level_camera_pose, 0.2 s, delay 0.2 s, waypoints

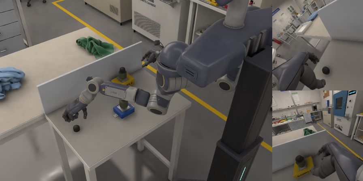R 40 946 1377, -72 70 -5, -6 0 100, 29, tips 15 16 124, 15 77 125, 7 44 74, -10 40 66, -22 39 59. L -299 1033 1013, 1 100 1, 99 -1 17, 63, tips 15 -8 124, 23 -85 125, 6 -86 125, -10 -40 66, -22 -39 60. Base. Camera 1119, 0 64 76, 100 0 0
R510736594428570495494500600029t500500500i500500500m500500500r500500500l500500500 L425758503501600501599499517063t500500500i500500500m500500500r500500500l500500500 B500500500

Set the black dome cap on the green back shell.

R510736594428570495493500600028r500499499l501500499 L422763502500600500597500525062t500501500m500499500
